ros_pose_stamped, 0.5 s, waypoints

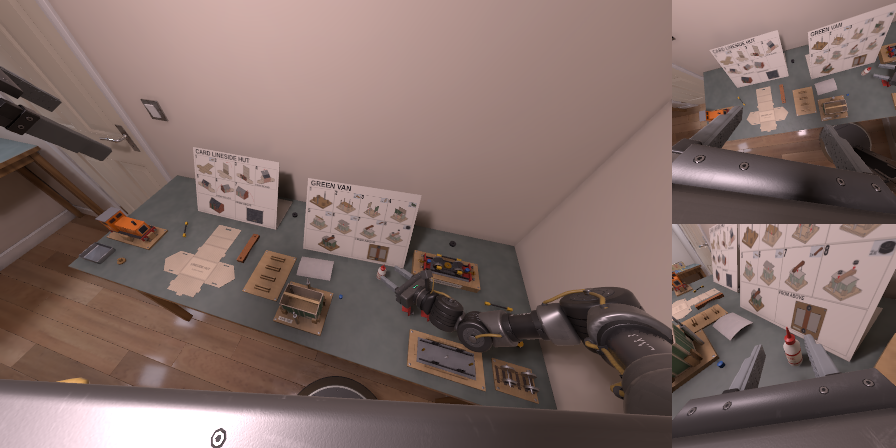R 506 -172 96, 73 57 -37, 61 -79 0, 55. L 404 368 665, 51 -5 -86, -55 -79 -28, 110. Base. Camera 127 2 806, 64 3 -76, 4 -100 0
right_pose: {position: {x: 0.5064, y: -0.1719, z: 0.0957}, orientation: {x: -0.782, y: -0.269, z: -0.532, w: 0.182}}
right_gripper: {position: 0.0552}
left_pose: {position: {x: 0.4043, y: 0.3676, z: 0.6648}, orientation: {x: -0.909, y: 0.319, z: -0.260, w: 0.061}}
left_gripper: {position: 0.1100}
base: {forward: 0.0000, left: 0.0000, turn_left: 0.000}

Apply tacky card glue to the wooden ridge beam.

right_pose: {position: {x: 0.5087, y: -0.1798, z: 0.0797}, orientation: {x: -0.780, y: -0.257, z: -0.543, w: 0.176}}
left_pose: {position: {x: 0.4050, y: 0.3687, z: 0.6642}, orientation: {x: -0.909, y: 0.319, z: -0.260, w: 0.061}}
